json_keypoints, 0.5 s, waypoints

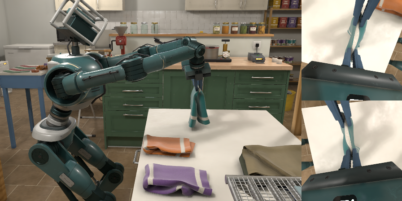R 619 -42 1006, 13 41 -90, 99 4 16, 7. L 616 48 1009, 17 -31 -94, -99 -3 -17, 8. Base. Camera 459 -1314 1312, -5 96 -28, 100 5 0
{"right": {"points": [602.8, -90.4, 1114.2, 605.3, -42.1, 1003.5, 632.3, -41.0, 1008.0]}, "left": {"points": [595.8, 84.6, 1121.1, 602.6, 47.3, 1006.4, 630.0, 48.1, 1011.1]}, "base": [0.0, 0.0, 0.000]}

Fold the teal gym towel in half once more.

{"right": {"points": [579.7, -90.5, 1098.5, 587.3, -42.8, 988.0, 611.8, -41.8, 992.9]}, "left": {"points": [572.9, 84.1, 1104.2, 584.3, 47.6, 989.8, 609.2, 48.3, 994.8]}, "base": [-0.1, -0.2, 0.000]}
